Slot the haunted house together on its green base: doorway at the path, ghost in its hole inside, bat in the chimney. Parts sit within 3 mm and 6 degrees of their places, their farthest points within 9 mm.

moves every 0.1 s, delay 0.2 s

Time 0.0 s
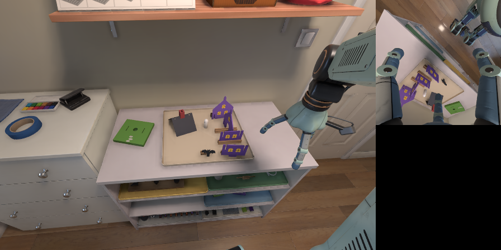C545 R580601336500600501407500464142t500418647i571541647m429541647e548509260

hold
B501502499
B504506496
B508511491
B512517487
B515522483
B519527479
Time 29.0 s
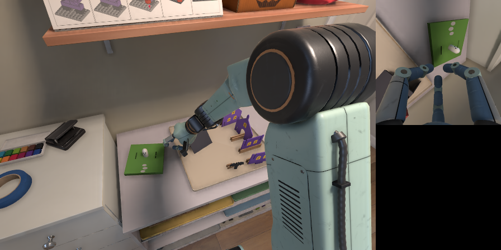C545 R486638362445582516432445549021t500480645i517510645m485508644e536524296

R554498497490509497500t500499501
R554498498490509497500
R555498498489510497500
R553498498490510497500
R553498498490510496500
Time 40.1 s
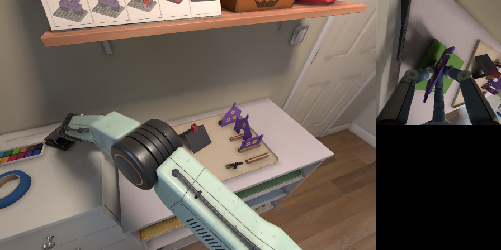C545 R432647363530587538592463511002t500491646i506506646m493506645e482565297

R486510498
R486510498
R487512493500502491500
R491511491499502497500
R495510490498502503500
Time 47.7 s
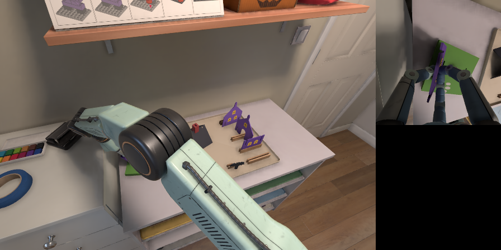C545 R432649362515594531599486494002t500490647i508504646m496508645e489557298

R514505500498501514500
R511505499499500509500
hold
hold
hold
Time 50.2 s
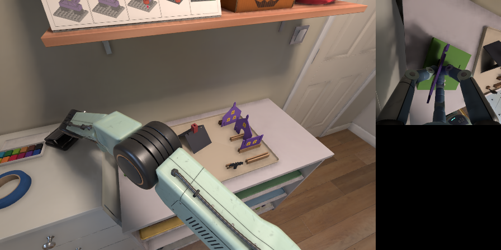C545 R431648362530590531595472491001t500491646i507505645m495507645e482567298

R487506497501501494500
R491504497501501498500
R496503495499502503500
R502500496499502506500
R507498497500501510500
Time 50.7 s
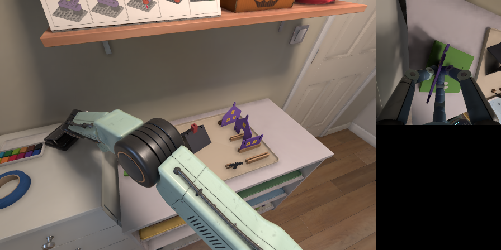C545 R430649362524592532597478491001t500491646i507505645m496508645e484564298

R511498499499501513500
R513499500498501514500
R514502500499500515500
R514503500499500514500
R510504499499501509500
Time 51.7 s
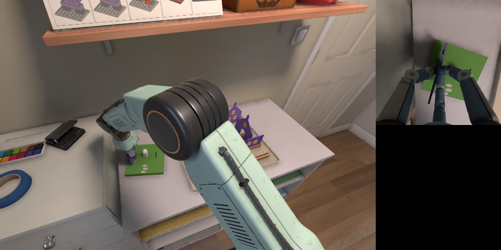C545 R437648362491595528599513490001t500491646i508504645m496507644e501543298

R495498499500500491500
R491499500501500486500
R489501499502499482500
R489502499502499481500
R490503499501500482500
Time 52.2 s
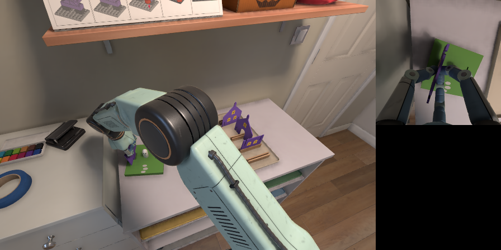C545 R435647361503596528599500490001t500491646i507505645m496507645e496548298

R490503500501500484500
R492502500501500488500
R494502498501500492500
R493502497501500493500
hold
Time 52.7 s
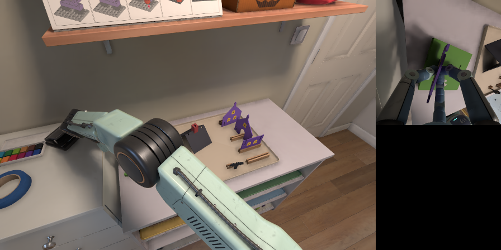C545 R432648361529591531596472490001t500491646i507505645m495507645e483566298

hold
R501500499500500501500
R508497501499500507500
R512496501500501509500
R512496500500501509500
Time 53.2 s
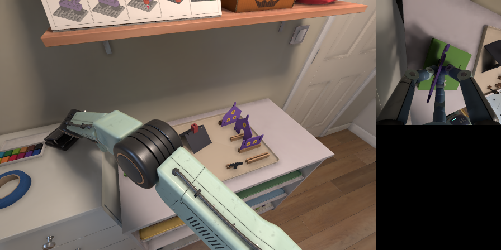C545 R432648361527591530596474491001t500491646i507505645m495507645e484564298

R506498500499500505500
hold
hold
hold
R499502500501499499500
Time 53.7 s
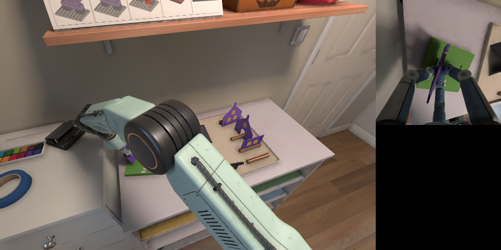C545 R436647362516594529599486491001t500491646i507505645m495507645e492554299

R497505500
R496505500501499499500
R496504500
R496502500
R496501500500500501500
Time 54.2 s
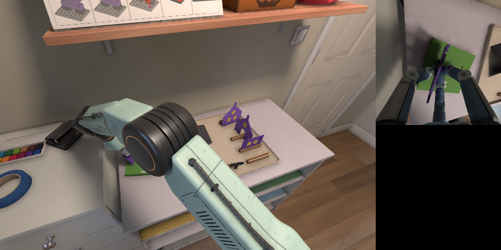C545 R435648362517594530598484492001t500491646i507505645m495507645e490556298

R501500500499500505500
R505499500499500510500
R508498500499500512500
R508499500499500512500
R508500501499500512500
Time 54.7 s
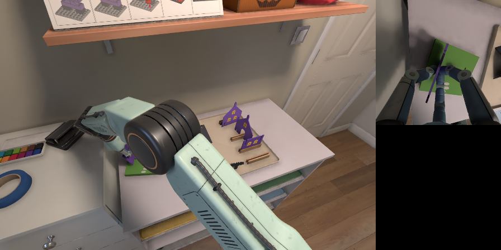C545 R434648362511595530599491492002t500491647i507505645m496507645e493553299

R509500500499500512500
R510502501499500511500
R509503501499500511500
R506503501499500507500
hold
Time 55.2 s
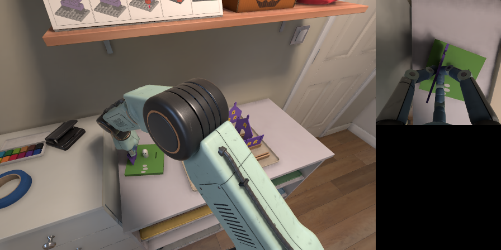C545 R438648362490595528599513492001t500491647i507505645m496507645e502543299

hold
R500501500
R500502500t500511494i489493493m507491494
R500506500500500500500t500513493i487492491m510490492
R500509500i486491491
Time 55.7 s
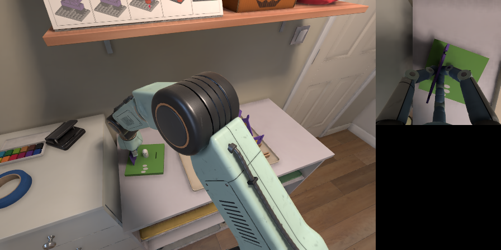C545 R440648362484595527598519492001t500491647i507505645m495507645e505541299

R501508500
R501505500500500500500
hold
hold
R500505500500501500500t500520488i479487484m518485486
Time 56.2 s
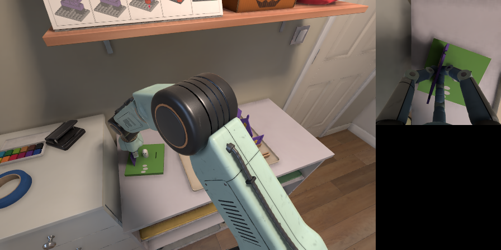C545 R440651362483595527598519492001t500491646i507504645m496507644e504542299

R500507500t500526482i472483475m524482477
R499506500500501500500i471483475m524481477
Rt500526482
hold
R500505500
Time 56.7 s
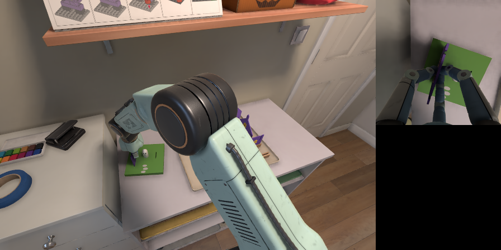C545 R440651363483594528598520491000t500492646i507504645m497506643e504542300

Rt500520488i477487482m519485484
R499503500t500507496i492495495m507495495
R499500500t500499500i501500500m499500500
Rt500497500i503502500m497501500
Rt500496500i504503500m496502500
Rt500493500i505503501m493502502
Rt500493500i505503501m491501503
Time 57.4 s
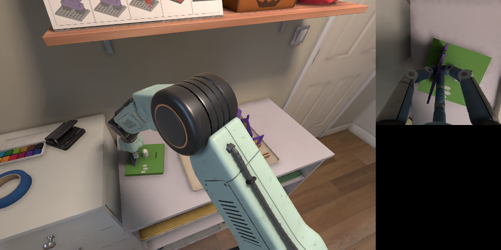C545 R440651362483595528598520491004t500489647i509505645m495508644e504542299

Rt500496500
Rt500499500m495500501
hold
R500498500t500495500i505503500m492503500
R500487500500500499500m491503501
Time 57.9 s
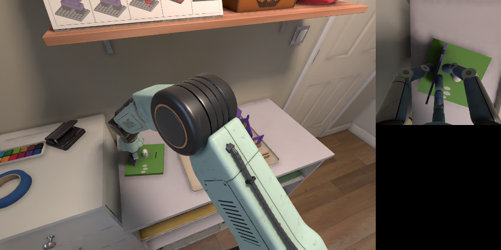C545 R440651362483595528598520491018t500482646i515509646m487509646e504542299

R501475500m494502500
R503469500500501500500t500499500m499501500
R508469500499502500500m501500500
R520479502498504500500
R533489503497507501500
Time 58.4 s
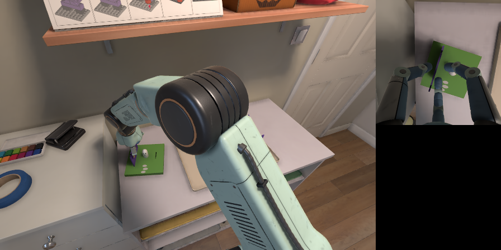C545 R441640362484595528598519490030t500477646i519511646m479512646e507538297

R545496504496510502500
R552498505495512501500
R555499505494513501500
R555500505494513501500
R555500505495513500500
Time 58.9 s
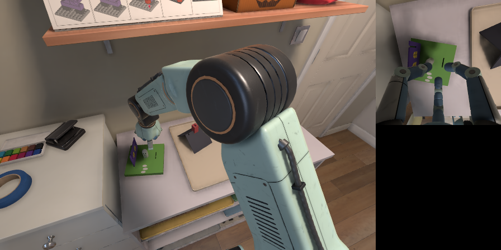C545 R462636365486596524594520473030t500477647i519511646m480512646e518530295

R555500505495513500500
R555500505495513500500
R555500505495512500500
R554500505496512499500
R555500505496513499500
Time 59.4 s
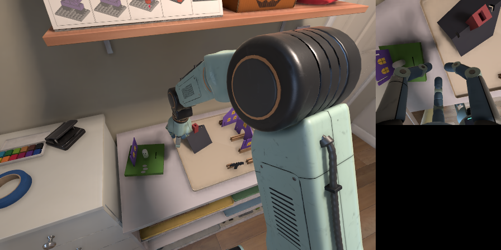C545 R492636368490598517584518449030t500477647i519511646m480512646e530525295

R554500505496513499500
R555500505496513499500
R555500505495513499500
R555499505496513499500
R554500505496513499500
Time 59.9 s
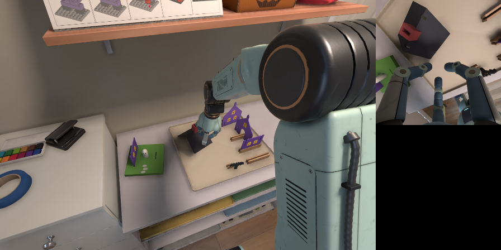C545 R522636371494599512570513429030t500477647i519511646m480512646e540523295

R555500505496513498500
R555500505496513498500
R554500505496513498500
R552500505497512498500
R548501505497511498500
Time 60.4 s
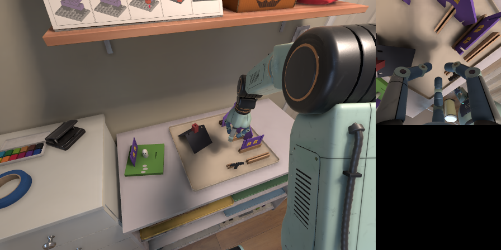C545 R552636374497600505551506414030t500477647i519511646m480512646e549524299

R535506503498509498500
R523510502498506498500
R510507501
hold
R500500500
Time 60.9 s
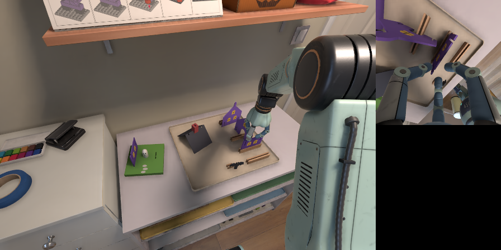C545 R572639377500600500536500407030t500477647i519511646m480512646e556529305

hold
R500502500
R499513500
R499523500t500505500i497498500m504498500
R500526501
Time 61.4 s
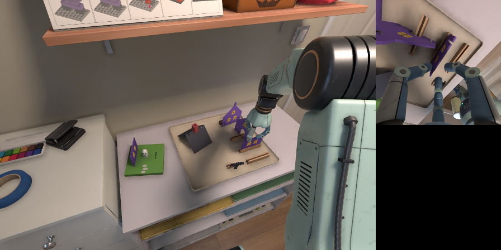C545 R572640377501600501536500407030t500477647i519511646m480512646e557529305

R500522500t500505500i497498500m504497500
R500513500t500505500i497498500m504497500
Rt500505500i497498500m504497500
R500500500t500505500i496498500m504498500
Rt500505500i496498500m505498500
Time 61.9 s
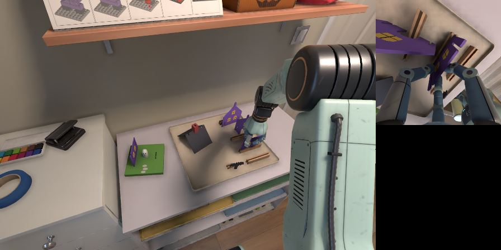C545 R572650377501600500536500407018t500484647i516509646m485508647e557533310

Rt500505500i496498500m505498500
Rt500505500i496498500m505497500
Rt500499500i496497500m501499500
R500499500t500499499i495497500m500499499
R500491500i495496499
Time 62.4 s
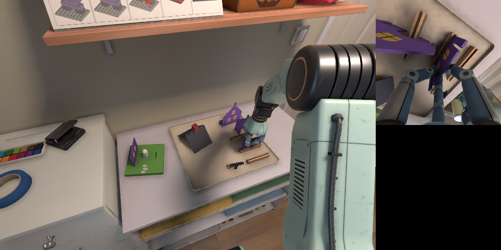C545 R572650377501600501536500407008t500490647i511507647m490507648e557533310

R500482500t500505498i498498498m505497498
R500477500t500509497i495497496m509495496
R500478499t500511496i491495494m512493494
R500486500t500510495i490493493
Rm509492494
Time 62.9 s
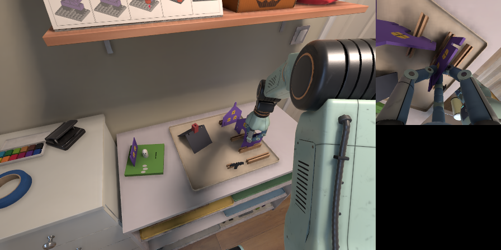C545 R572642377501600501536501407003t500490647i508506646m492506646e557531307

hold
Ri492493495
R499499500
R493491499500498502500
R485482498501494503500
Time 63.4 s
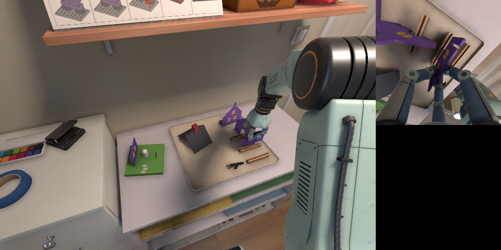C545 R572640377501600501536500407002t500490646i507506646m493505646e557529306

R476475496501491503500i492492495m508491494
R469474495500489504500
R464483495500487506500
R460493495501485507500
R457498494502484507500
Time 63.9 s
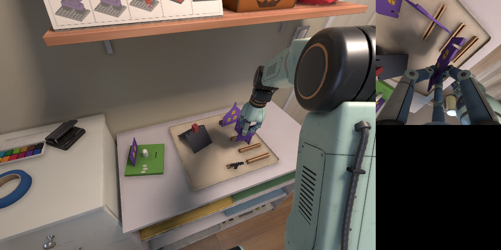C545 R560629375495600501549504413002t500490647i507505646m493505646e553525300

R455500494502484507500
R454501494503484507500
R455501494503484507500i493492495m508491494
R454501493503484507500
R455501494504484507500
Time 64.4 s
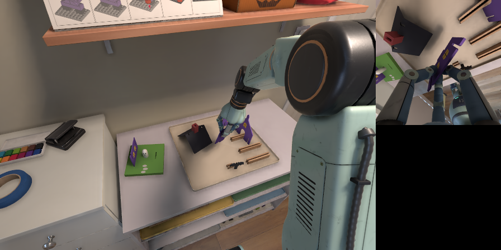C545 R536629371482598502572514432002t500490647i507505646m493505646e548522296

R455501494504484507500
R455501494505484507500
R455502494505484507500
R455503494505484507500
R455508494506485507500i494493495m508491494
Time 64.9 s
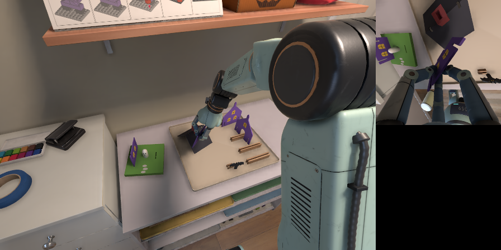C545 R510629367470595501586528458002t500490647i508505646m493504646e542522295

R455514493506485507500
R455519494507485507500
R455523494507485507500
R457526494507486507500
R461525495507487507500
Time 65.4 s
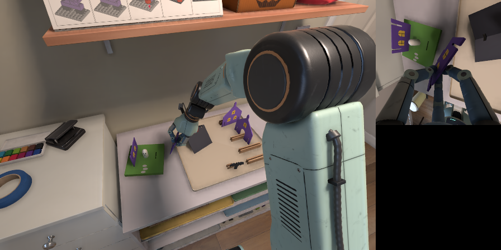C545 R486636363459591501590541488002t500490647i508505646m493504646e536525297

R473522497505491505500
R484518498503495503500
R493511499i495493496m507490494
hold
hold
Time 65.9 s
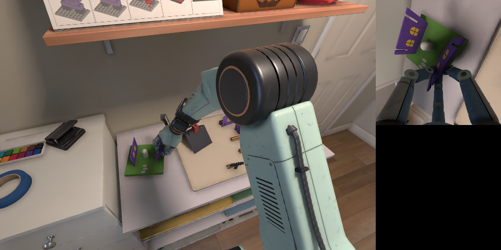C545 R470647360451587501587549507002t500490647i508505646m493504646e528532304

hold
hold
R501502500502498502500
R502504500504497503500
R503504500
R504503501
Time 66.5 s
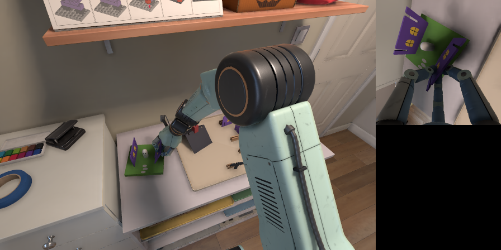C545 R470648360450586502586550509002t500489647i508505646m493504646e528532304

R504502501
R503502500500500499500
R499500499500500494500
R493497499500500488500
R490496499501500484500
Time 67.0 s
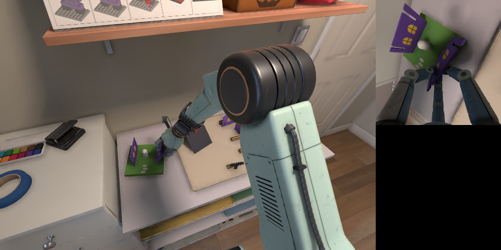C545 R472650361449586503586551511002t500489647i508505646m493504646e529533305

R489496499502500483500
R489497500501500484500
R489498500501500484500
R488500500501500484500
R488502500501500485500
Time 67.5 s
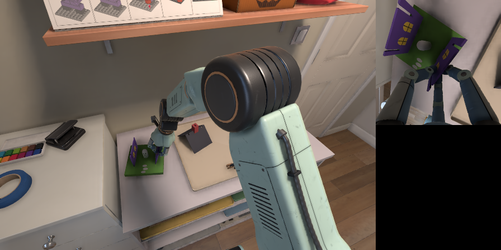C545 R468648360473596505596527512002t500489647i508505646m493504646e522533302

R492502500501500490500
hold
hold
hold
R500504500t500515492i493490494m509489492
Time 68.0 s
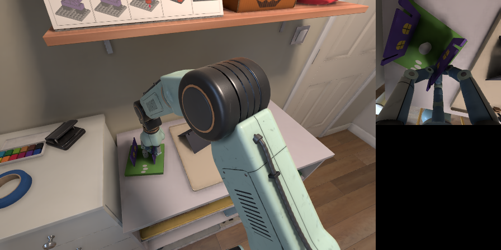C545 R464648360493599507599507513002t500489647i508505646m493504646e515536301

R499507500t500520488i485485488m517485485
R500509500t500523485i481483484m521483481
R500509501500499499500t500524485
R500507501t500522486i483484485
hold
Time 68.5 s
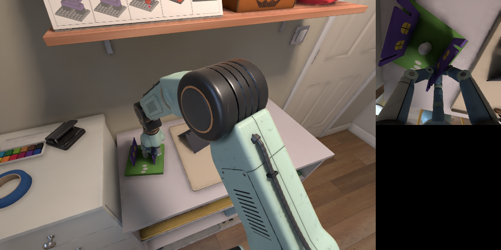C545 R463649360492599507599507513001t500490646i506504645m493504645e514537302

hold
R500505501499500499500t500526483i480482482m523481479
R499506501498499499500t500528480i478480479m526480475
R499506501498499499500t500527482
Ri477480478
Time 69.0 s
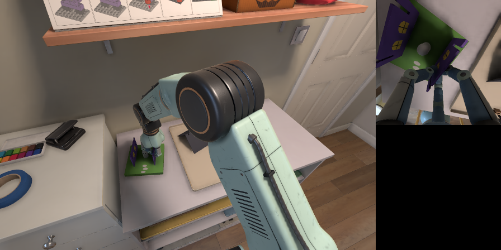C545 R463651360494600507599505514000t500490646i506504645m494504645e513538303

hold
Ri478480479
Rt500521487i482484485m521485483
R500503500t500507496i494494496m507494495
R500501500t500499500i501500500m499500500
Rt500497500i503502500m497502500
Rt500496500i504502500m496502500
Rt500494500i508504501m493504501
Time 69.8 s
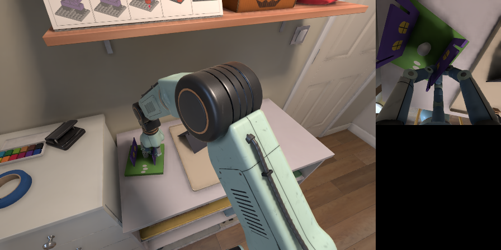C545 R463650360495600505599504514003t500488646i507505645m492504646e513539303

Rt500494500i508503501m493504501
Rt500497500i505502501
hold
R500497500t500495500i505503500m495503500
R500487500
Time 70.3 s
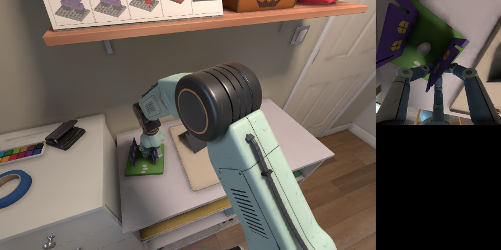C545 R463651360495600505599504514019t500482646i515509646m485509646e513539303

R501477500i504502500
R503472502500502500500t500499500
R508473505500504499500
R520478512500507498500
R532485520500511498500
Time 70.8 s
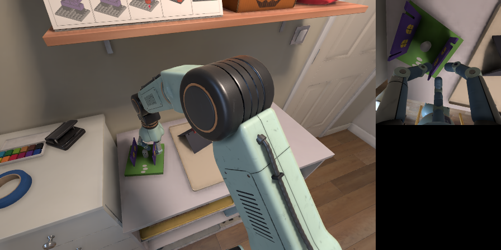C545 R464641361495600505599505512029t500477646i520511646m480511646e515535301

R539490525500514498500
R543491527501516497500
R543491527501516497500
R544491527501516497500
R545491528502517497500
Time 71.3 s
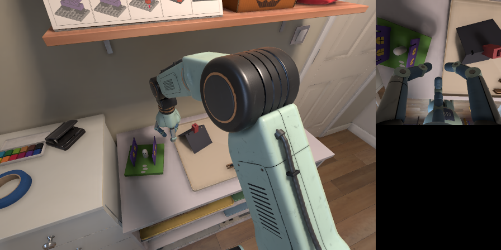C545 R483634373500600507599501489030t500477646i520511646m480512646e522533302

R544491528502517497500
R543491527502516497500
R544491527502516497500
R544491528503516497500
R544491528503516497500
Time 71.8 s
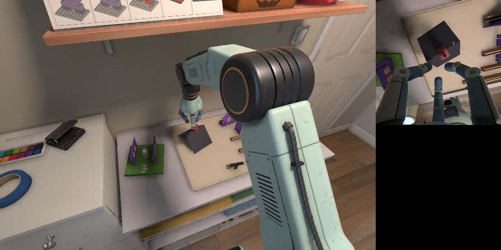C545 R507629388507599508591497459030t500477646i520511646m480512646e530534307

R544491528503516497500
R543491528503516497500
R543491527503516497500
R544491527504516497500
R544491527504516497500
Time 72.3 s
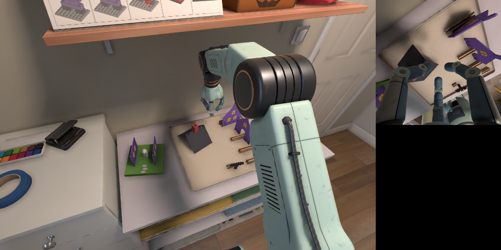C545 R530624404514599510575496434030t500477646i520511646m480512646e537540315

R544491528504515498500
R541492526505514498500
R538494524504513498500
R527501517503510498500
R517507511502507498500
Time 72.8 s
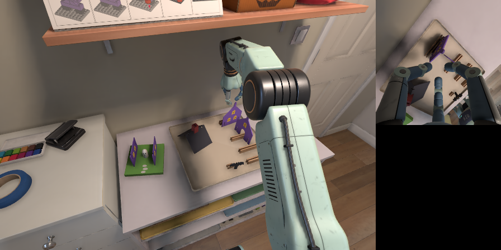C545 R553619419520597512553500415030t500477646i520511646m480512646e545550324

R508505505
hold
R500500500501500500500
hold
hold
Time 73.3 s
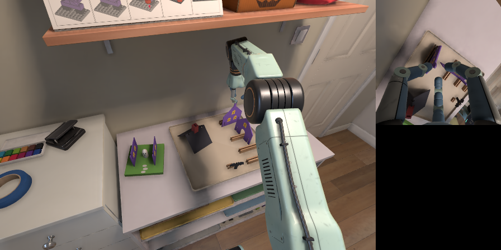C545 R560620423523597512545501411030t500477646i520511646m480512646e549558329

R500509501
R500519501
R499529500
R499533500t500505500i497498500m503498500
R500533500
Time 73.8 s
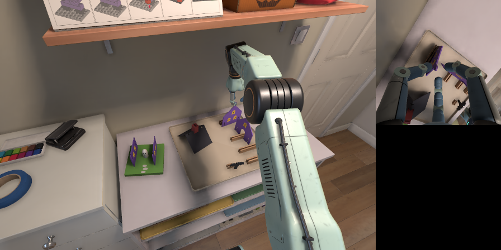C545 R560626423523596513545501411030t500477646i520511646m480512646e549558329

R501528500t500505500i496498500m503498500
R500523500t500501500i498499500
R500517500t500504498i494497498m506497498
R500510500t500505500i496498500m503498500
Rt500504501m503498501
